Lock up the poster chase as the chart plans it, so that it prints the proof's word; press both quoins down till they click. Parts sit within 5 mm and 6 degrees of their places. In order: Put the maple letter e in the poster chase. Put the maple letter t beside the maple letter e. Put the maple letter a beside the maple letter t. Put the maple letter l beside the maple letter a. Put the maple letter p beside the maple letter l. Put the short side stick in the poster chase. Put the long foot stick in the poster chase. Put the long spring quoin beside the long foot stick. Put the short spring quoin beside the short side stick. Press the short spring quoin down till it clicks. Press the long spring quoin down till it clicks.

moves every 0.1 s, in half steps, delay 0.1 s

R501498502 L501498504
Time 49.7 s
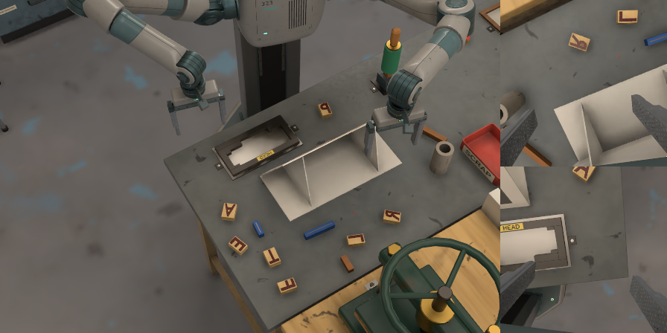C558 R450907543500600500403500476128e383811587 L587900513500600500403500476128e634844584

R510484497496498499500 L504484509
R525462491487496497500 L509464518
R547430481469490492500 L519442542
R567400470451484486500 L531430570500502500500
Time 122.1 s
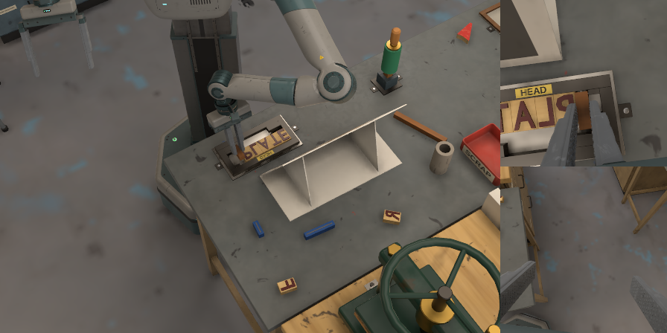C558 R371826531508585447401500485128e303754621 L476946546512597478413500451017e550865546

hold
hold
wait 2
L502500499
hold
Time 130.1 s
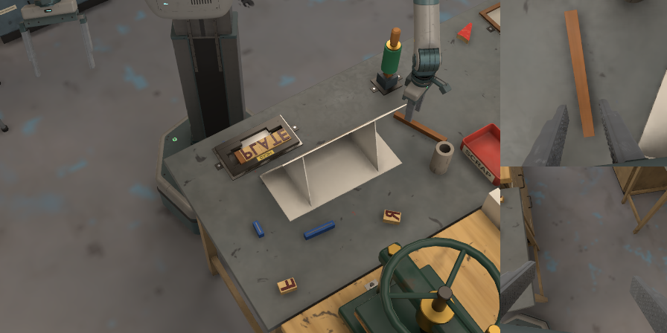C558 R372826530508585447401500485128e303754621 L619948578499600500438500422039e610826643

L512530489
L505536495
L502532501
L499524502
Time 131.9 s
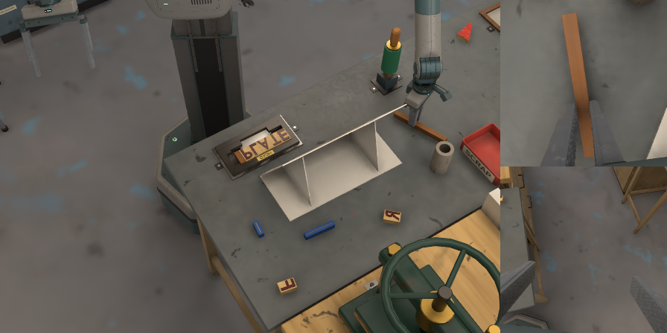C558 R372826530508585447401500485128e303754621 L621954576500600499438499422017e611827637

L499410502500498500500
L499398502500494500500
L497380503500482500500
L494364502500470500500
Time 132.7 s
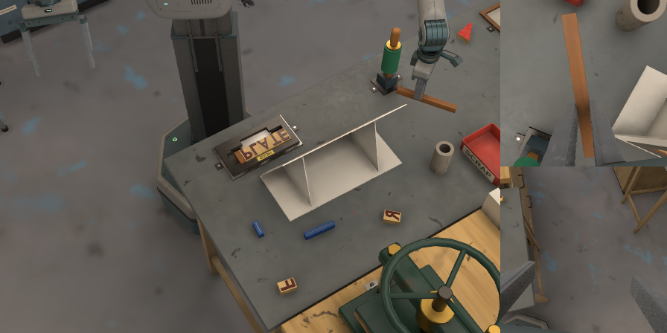C558 R372825530508585447401500485128e303754621 L619916576500600499457499410017e608822656

L377438472502450501500
L361476466501450502500
L354510464501448502500e514512436
L352530464501448502500
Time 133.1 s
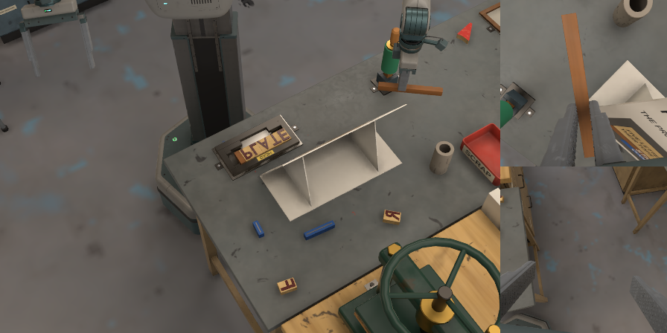C558 R372826531508585447401500485128e303754621 L600903571501600499487499401017e609821655

L355540466501450502500
L355544468499450502500
L355546468499450502500
L355546468499450502500
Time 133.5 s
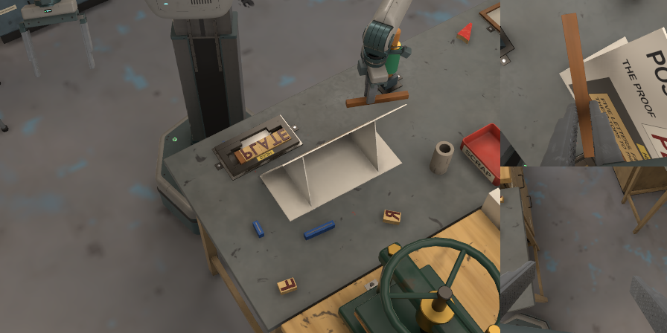C558 R372826530508585447401500485128e303754621 L575909564501600500517500402017e611824639

L355546468499454502500
L357546467498462501500
L356546472498474501500
L355546476e451542339
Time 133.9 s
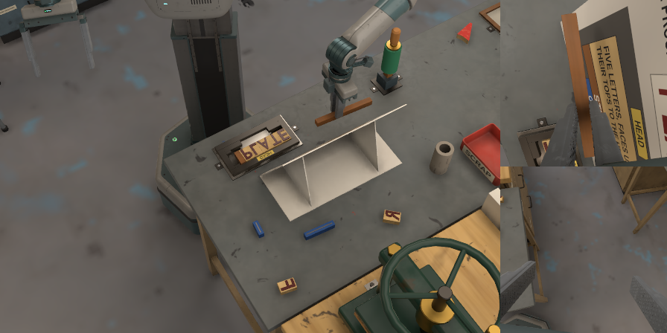C558 R372826530508585447401500485128e303754621 L551918558501600500544499410017e609828615

L355546482501494502500e440546342
L354544489e428546345
L355544499
L356546509
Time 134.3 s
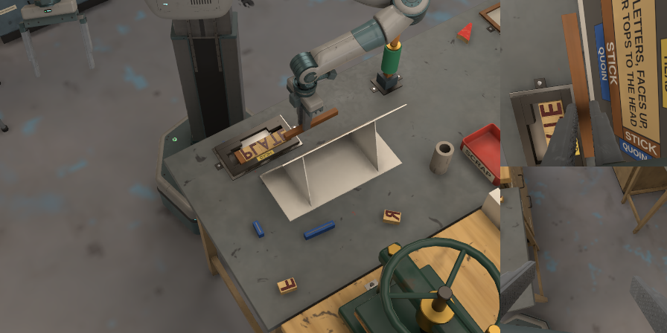C558 R372826530508585447401500485128e303754621 L525927554501600500549500413017e600836587

L357546523
L360546533e388578389
L368548539e384580404
L384552539e389578426
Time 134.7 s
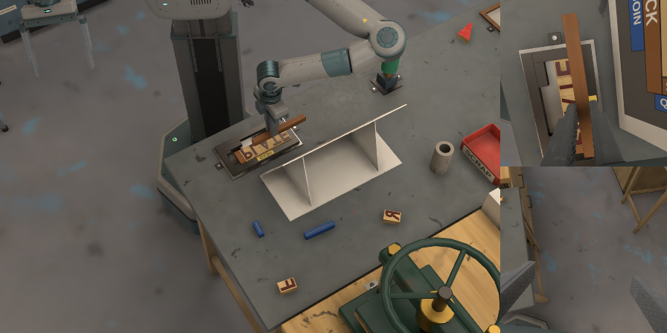C558 R372826530508585447401500485128e303754621 L500935556501600500549500413017e582848564

L421556529e423566458
L459554517
L487538507
L499518502
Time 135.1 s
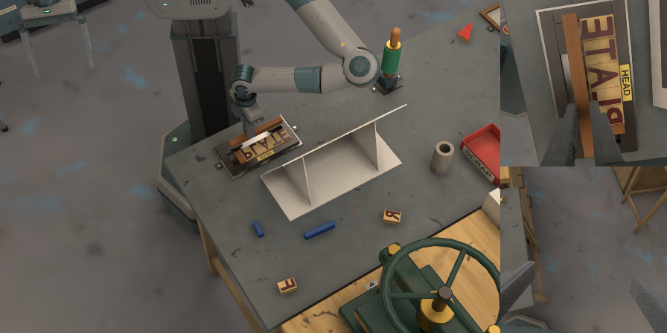C558 R371826530508585448401500485128e303754621 L484945561501600500549500413017e567861555

hold
hold
hold
hold
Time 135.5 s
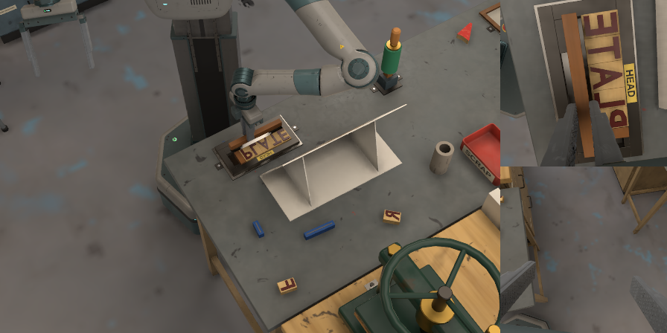C558 R372826531508585447401500485128e303754621 L484947561500600500549500413017e566862555

hold
L502498501
hold
L503498503
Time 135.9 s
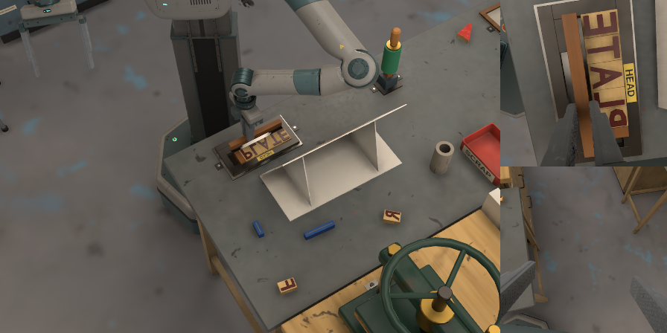C558 R372826530508585447401500485128e303754621 L484947561500600500549500413017e567862555

hold
hold
hold
L504506499
L505512497
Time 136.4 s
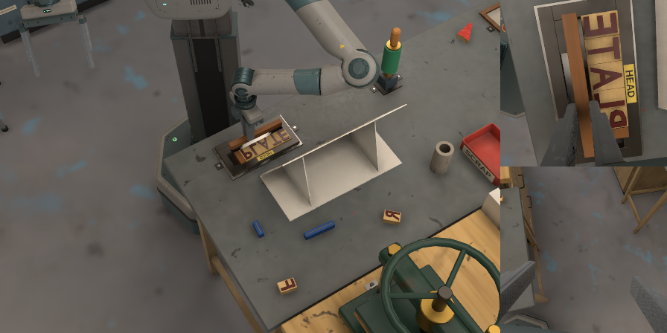C558 R372826530508585447401500485128e303754621 L484947561500600500549500413017e567862555

L505516497
L502514499
L502510499
L504506499
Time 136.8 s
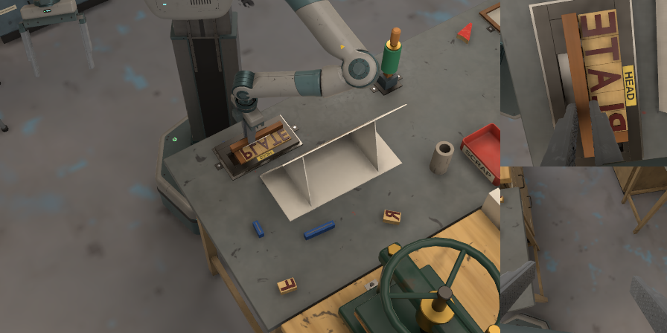C558 R372826530508585447401500485128e303754621 L485950561500600500549500413017e567863556

L504502499499500502500
L502502501498500507500
L505502503
L507502504497500503500
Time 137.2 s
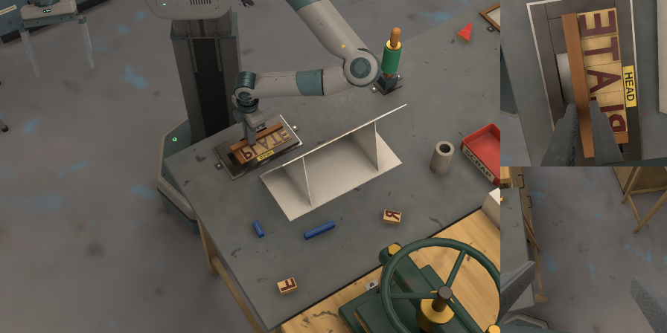C558 R371826530508585447401500485128e303754621 L485951560498600499549500413017e568863557

L507502504
L505502503501500498500
L503506503503500495500
L503510503503500495500
